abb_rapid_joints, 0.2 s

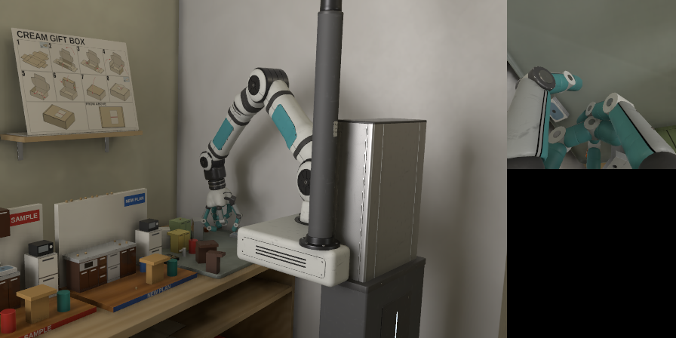R joints 14 41 93 -15 51 -23, 594 -182 63, -12 -17 -98, 93 31 -17, 56, tips 0 -32 145, -13 4 121, 19 33 135, -19 33 135, 20 7 93. Torso joints 636. Base. Camera -687 1110 534, 66 -74 -14, -74 -67 3
MoveAbsJ [13.9,41.3,92.8,-14.5,51.2,-23.5], vmax, fine, tool0;
g_MoveTo 56.4;
Set_thumb [0.0,-31.7,145.1];
Set_index [-13.4,4.5,121.5];
Set_middle [18.9,33.4,134.8];
Set_ring [-19.0,33.5,135.0];
Set_little [19.9,7.0,93.0];
Set_torso [636.3];
Set_base [0.0,0.0,0.0];

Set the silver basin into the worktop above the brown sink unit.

MoveAbsJ [14.7,43.0,91.1,-15.7,51.3,-20.9], vmax, fine, tool0;
g_MoveTo 56.1;
Set_thumb [0.0,-32.4,144.8];
Set_index [-15.4,5.0,118.9];
Set_middle [18.9,34.0,134.8];
Set_ring [-18.9,33.3,135.0];
Set_little [19.9,6.8,93.6];
Set_base [-0.2,0.0,0.0];
